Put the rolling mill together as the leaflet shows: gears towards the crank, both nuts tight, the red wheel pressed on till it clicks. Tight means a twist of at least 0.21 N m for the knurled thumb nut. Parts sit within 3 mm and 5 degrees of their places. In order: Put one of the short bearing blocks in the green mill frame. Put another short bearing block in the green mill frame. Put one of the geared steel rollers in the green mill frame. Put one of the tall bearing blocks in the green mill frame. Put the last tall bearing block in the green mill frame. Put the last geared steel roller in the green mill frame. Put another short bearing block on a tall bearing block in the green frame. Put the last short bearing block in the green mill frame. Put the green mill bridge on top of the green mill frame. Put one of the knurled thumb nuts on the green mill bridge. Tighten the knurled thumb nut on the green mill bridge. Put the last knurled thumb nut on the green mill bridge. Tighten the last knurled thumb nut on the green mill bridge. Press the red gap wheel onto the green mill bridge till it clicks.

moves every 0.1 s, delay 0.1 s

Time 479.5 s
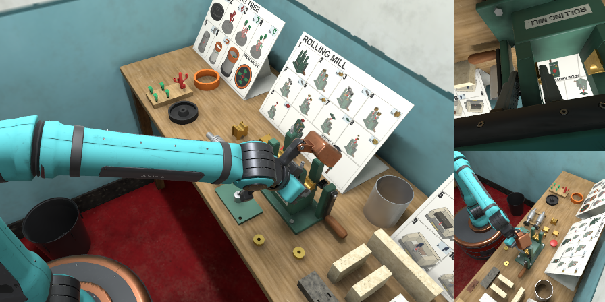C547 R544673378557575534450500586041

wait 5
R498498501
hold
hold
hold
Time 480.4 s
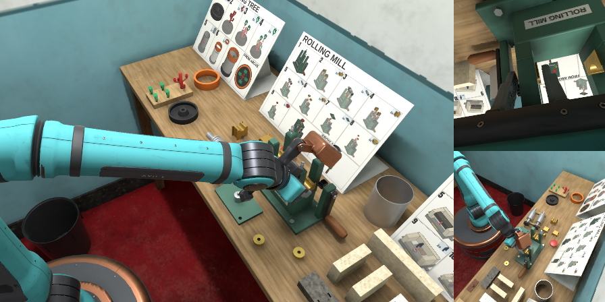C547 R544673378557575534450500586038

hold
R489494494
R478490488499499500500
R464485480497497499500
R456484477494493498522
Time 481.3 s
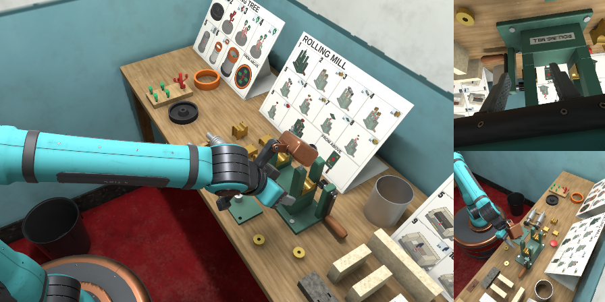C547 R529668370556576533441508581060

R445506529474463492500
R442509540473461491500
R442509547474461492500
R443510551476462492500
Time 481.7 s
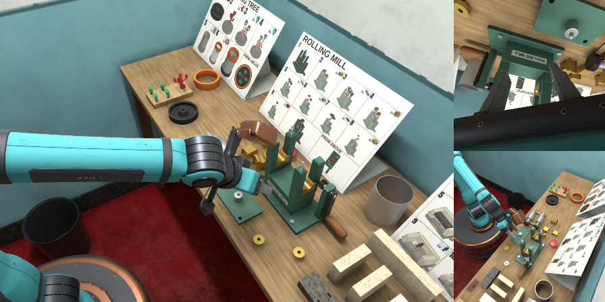C547 R514670377551580532419532550060

R443510553477462493500
R443511554478462493500
R443510554479462493500
R445510553480462494500
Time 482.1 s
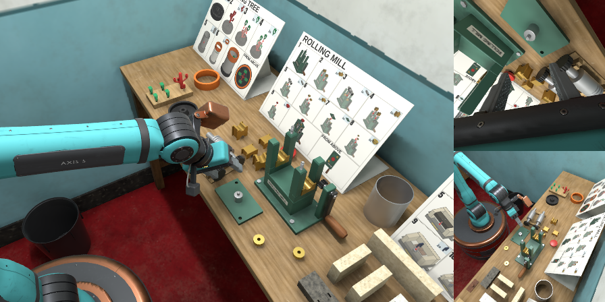C547 R496674392545584530412547503060

R449513551482464495500
R456517548484467495500
R470520539489475497500
R483521528493483498500
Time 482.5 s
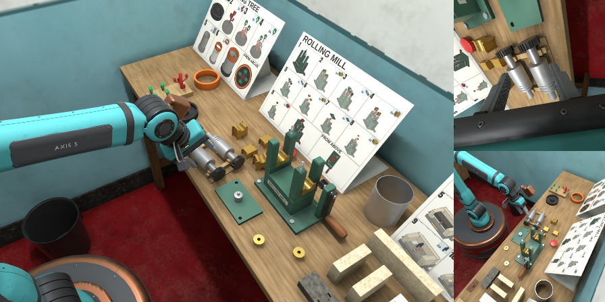C547 R480678408540587528422549460060

R494516516
R498509508
hold
hold
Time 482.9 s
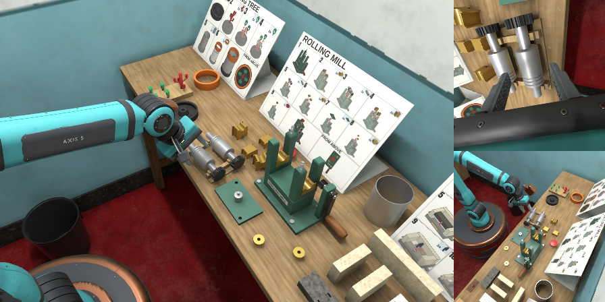C547 R476683415538588528430547446060

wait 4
R500499499
hold
hold
R503508502
R507516504
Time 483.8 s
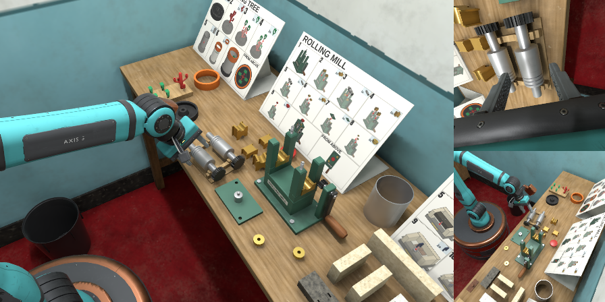C547 R476683416537588529430547446060

R511525507
R512528508
R510524508
R508519506
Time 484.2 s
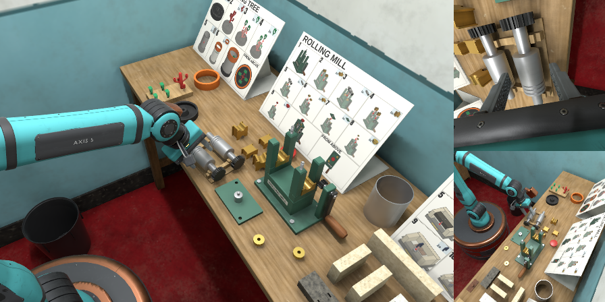C547 R479690418537588529430547446060

R505511503
R502505501
hold
hold
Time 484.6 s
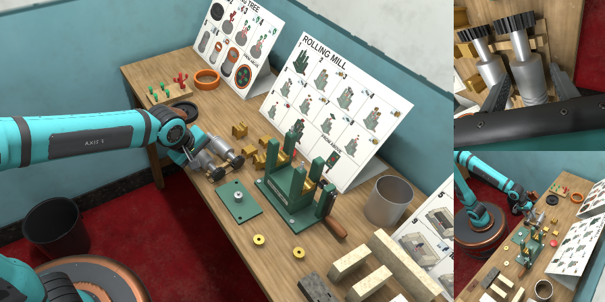C547 R481695419537588529430547446060

R499500500500500500460
R500500500500500500460
R500499500500500500460
R500499499500500500490
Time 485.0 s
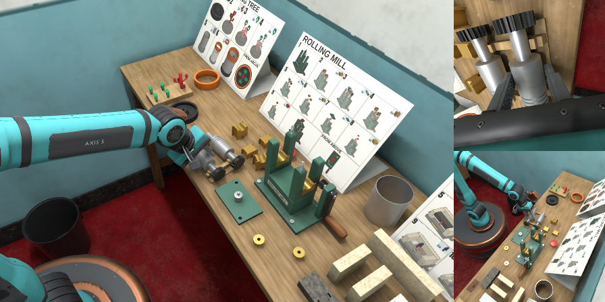C547 R481695419537588529430547446041

R500499499500500500490
R500499499500500500490
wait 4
R500488499
R500476499
R503461497
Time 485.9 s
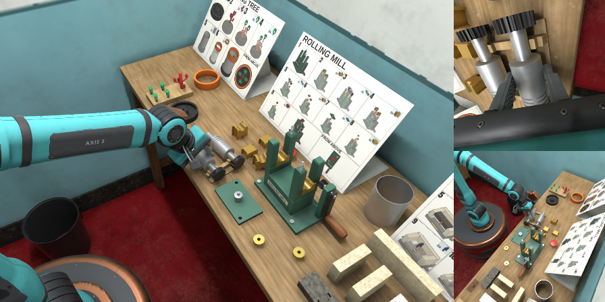C547 R482695419537589528430546446041

R507449494
R516441487
R525440481500501499500
R534443475500502499500
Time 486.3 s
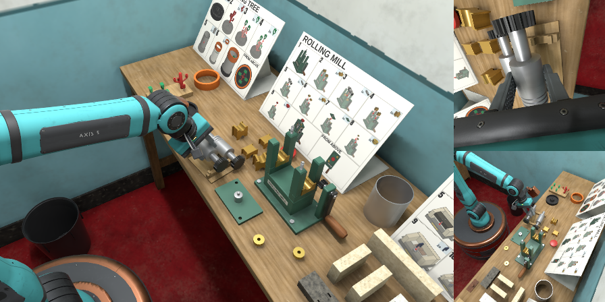C547 R484681417537589528430546446041

R541447471500503499500
R545450468500503499500
R546450467500503500500
R546450467500503499500
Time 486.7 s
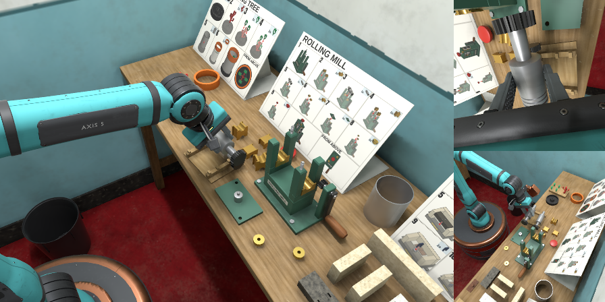C547 R497665409537589527428546448041

R546450467500503499500
R547450467500503499500
R548451467500504499500
R550452468500504499500
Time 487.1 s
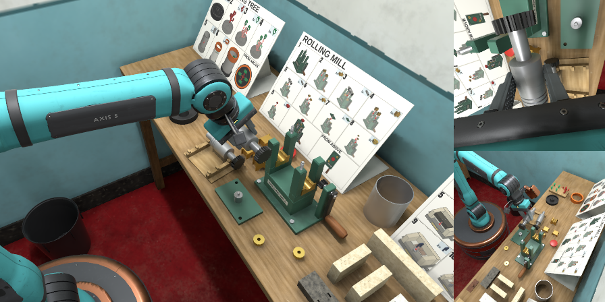C547 R511651399538589526427546450041

R551455469500504499500
R551460472500503499500
R550468476500503499500
R542483485500503499500
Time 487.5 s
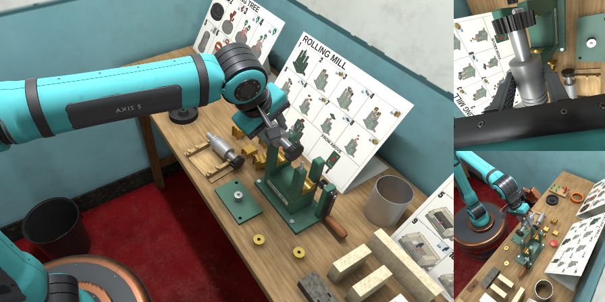C547 R527639390539589525425546453041

R533499495500503499500
R524517503
R519528507500502499500
R512533507
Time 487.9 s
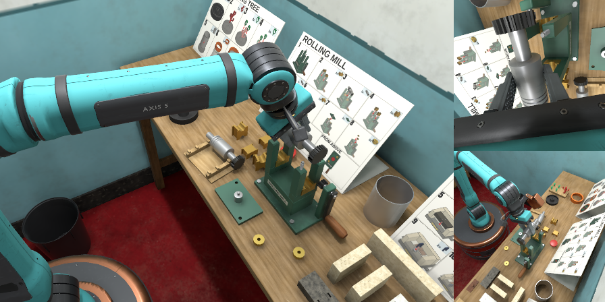C547 R539639388540589524424546455041

R507530505
R501519502
hold
hold
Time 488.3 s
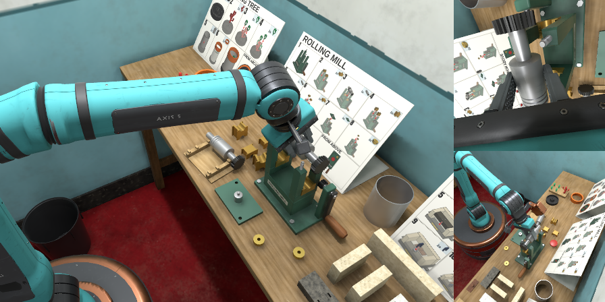C547 R542649389540589523423546455041

hold
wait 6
R497500500
R497504500
R497510500500500499500
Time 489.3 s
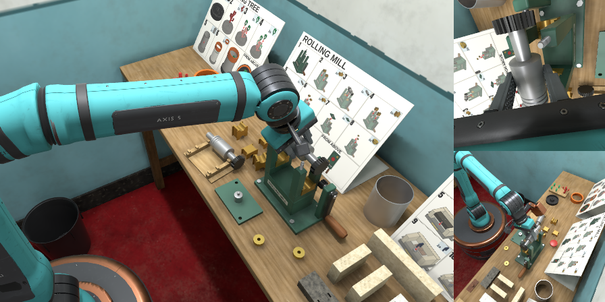C547 R541650389540589523423546455041

R498515500
R498523500
R498531500
R498537500
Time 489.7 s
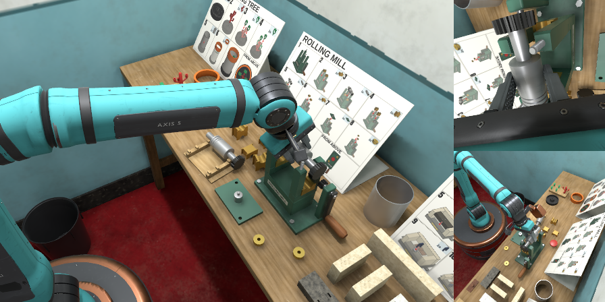C547 R541656389541588523424547455041

R498538500
R498532500
R498522499
R497511499
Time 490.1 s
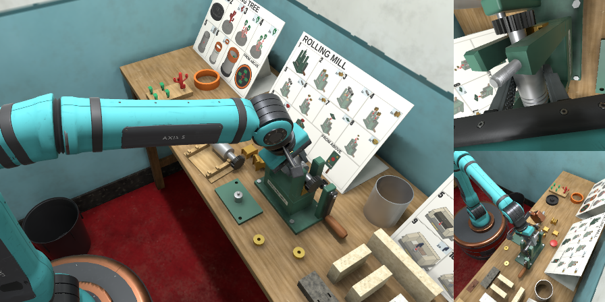C547 R541668390541588523424547455041

hold
hold
hold
R499499500500500500515
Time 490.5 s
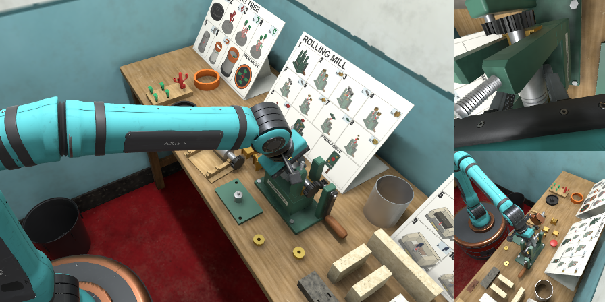C547 R541672389541588523424547455041

R499499500500500500510
hold
hold
hold
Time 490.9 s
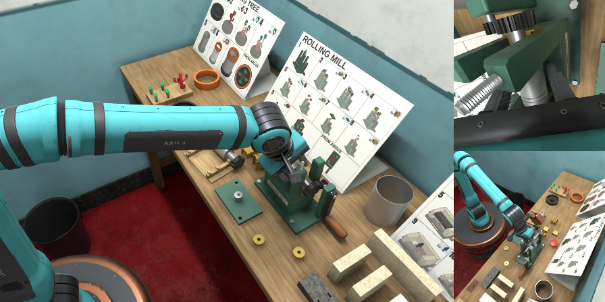C547 R541672389541588523424547456051

hold
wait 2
R494488497
R488476494
R480460492501502500500
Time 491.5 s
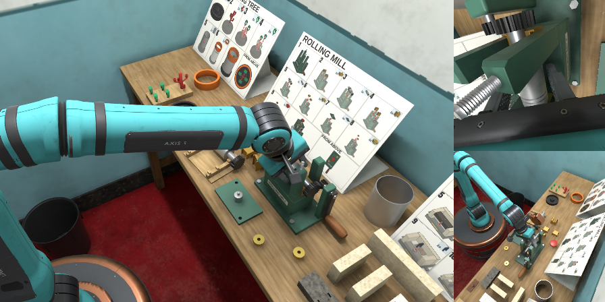C547 R541672389540588523424547455051

R475451492503504500496
R473451498505508501500
R473455504507512503500
R473463513509517504500
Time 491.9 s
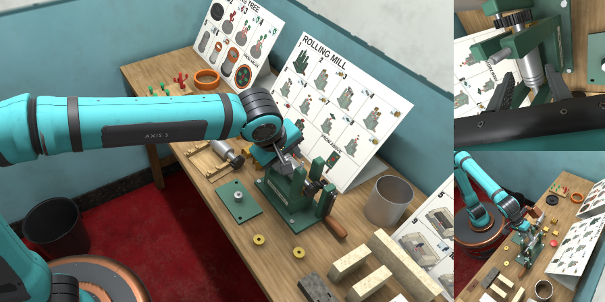C547 R535659387541588524422548459047

R472469521512522506500
R467476534516529507500
R463485546520535509500
R462499556522538509500
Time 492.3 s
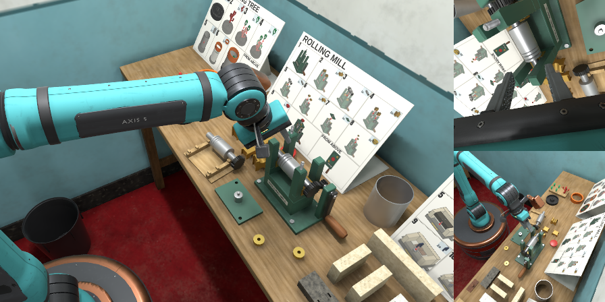C547 R526649393542587525413546483047

R464512562522538509500
R469524563521535509500
R473533562520532509500
R476539561519529509500
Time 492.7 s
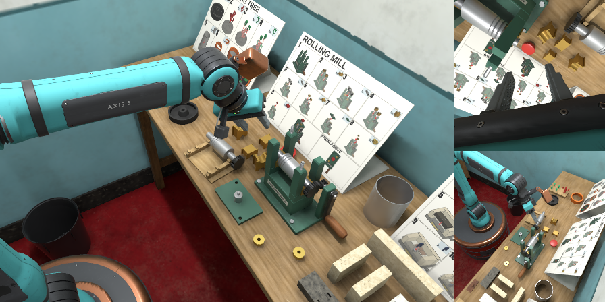C547 R515650410544586527411536529047

R477543560518528508500
R478544559517527508500
R479545558517526508500
R482546555516524508500
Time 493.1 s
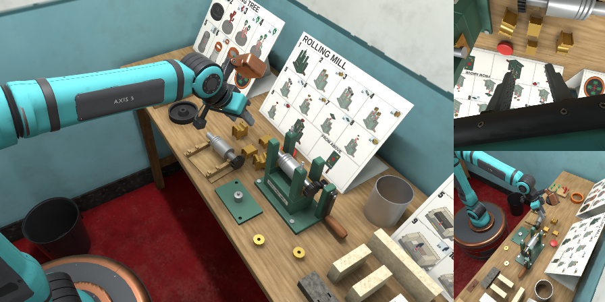C547 R508663429545584529423520561047

R485546550514522507500
R490542539511516505500
R495535527507510503500
R498523514504505502500
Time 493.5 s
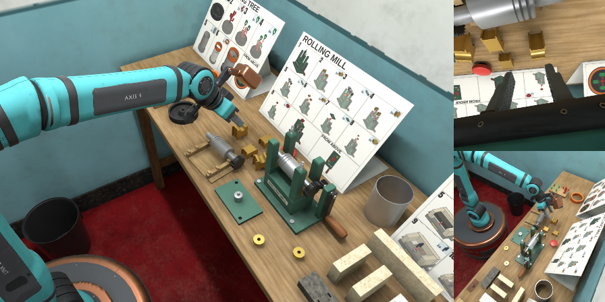C547 R504678446546583531440504580047

hold
hold
hold
hold
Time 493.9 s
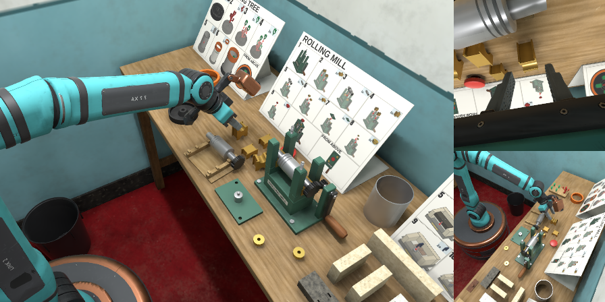C547 R503684449546583532443500582047

hold
hold
R500499499
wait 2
R503507500
R505515501
R507523503500499500500
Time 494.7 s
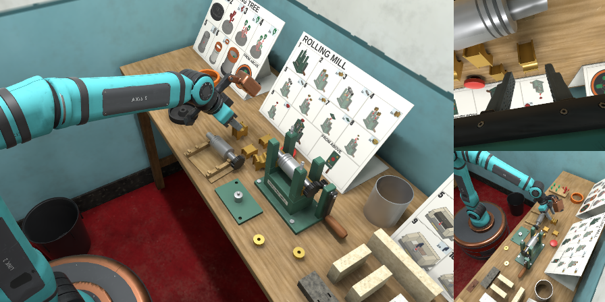C547 R504685449546583532443500582047

R507526504
R506523504
R504518503
R502511501
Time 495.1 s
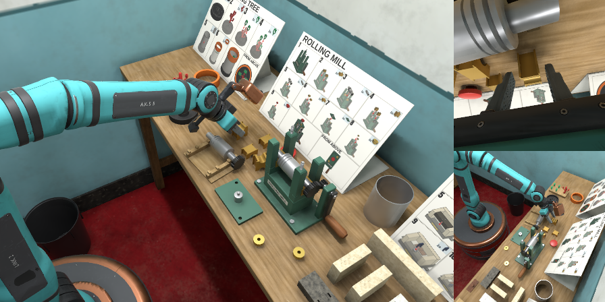C547 R506693451546583532443500582047

R501505500
hold
hold
R499499499500500500460
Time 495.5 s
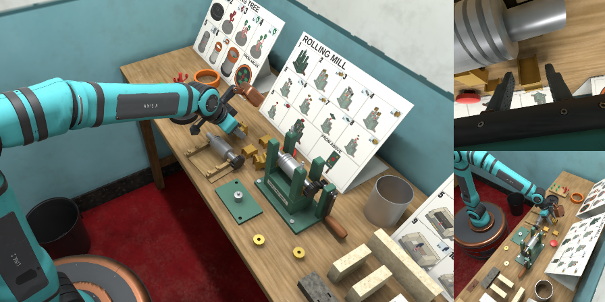C547 R506695451546583532443500582047

R499499499500500500460
R499498499500500500465
hold
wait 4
R500487498
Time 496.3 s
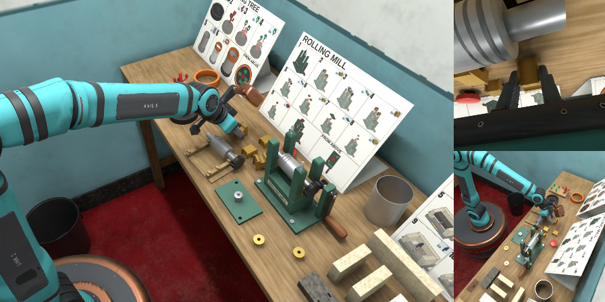C547 R506695451546583532443500582029

R501475494
R503460486
R504450476501501499500
R507446465501502499500
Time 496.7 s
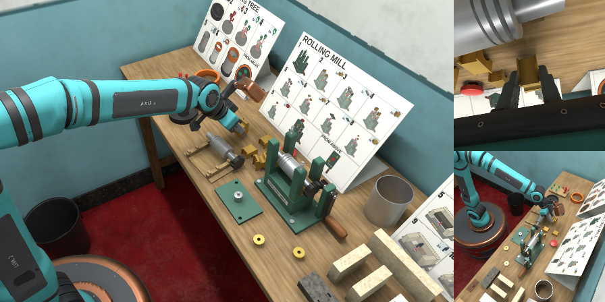C547 R507688449546583532443500582029

R509445456
R511446449500502499500
R511446447500502500500
R512447447
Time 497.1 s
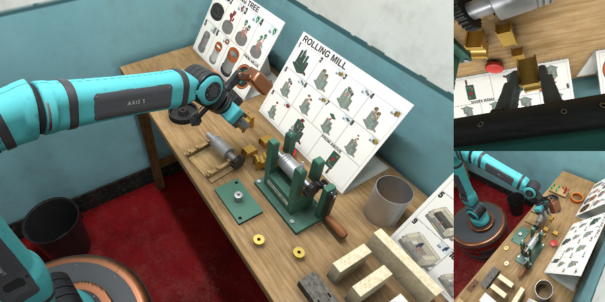C547 R510672436547583532444500583029

R513447447500502500500
R515447447500502499500
R517448448500503499500
R521450450
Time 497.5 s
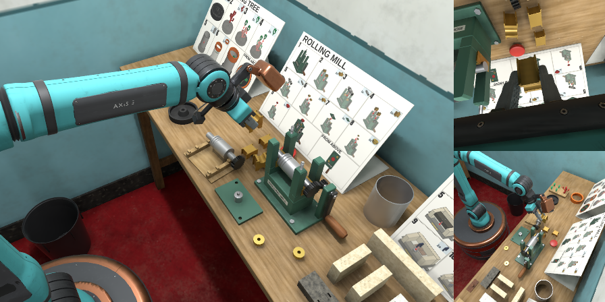C547 R514656419547583531446499584029

R524454454499503499500
R525463463
R526473473499502500500
R526485480500502500500
